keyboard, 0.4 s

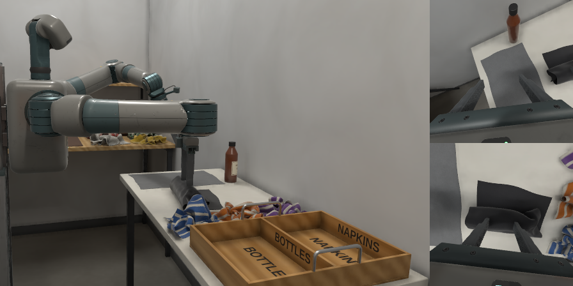R -89 375 1477, 0 100 0, 30 0 -96, 70. L -158 265 1773, 39 90 17, 17 11 -98, 100. Base. Camera 445, 1 16 99, 100 -4 0

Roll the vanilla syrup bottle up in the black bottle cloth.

R> d20 f1 w6
